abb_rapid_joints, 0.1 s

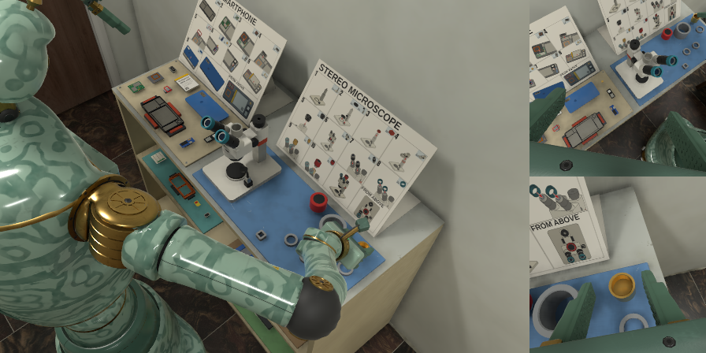R joints 72 76 -111 102 12 -42 -65, 483 -481 102, 71 -19 -68, -25 -97 0, 52. L joints 93 54 -50 118 130 -106 -143, 453 175 496, 40 -46 -79, -85 -50 -14, 110. Torso joints 368. Base. Camera -123 -657 1139, 48 37 -80, 61 -79 0
T_ROB_R: MoveAbsJ [72.3,76.1,-111.1,102.1,12.0,-41.5,-65.2], vmax, fine, tool0;
T_ROB_R: g_MoveTo 52.1;
T_ROB_L: MoveAbsJ [92.8,53.7,-50.5,117.7,129.5,-106.3,-142.9], vmax, fine, tool0;
T_ROB_L: g_MoveTo 110.0;
Set_torso [368.0];
Set_base [0.0,0.0,0.0];

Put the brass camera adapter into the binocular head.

T_ROB_R: MoveAbsJ [71.0,74.5,-110.8,99.7,10.4,-40.7,-63.8], vmax, fine, tool0;
T_ROB_L: MoveAbsJ [92.7,53.6,-50.5,117.6,129.5,-106.3,-142.9], vmax, fine, tool0;
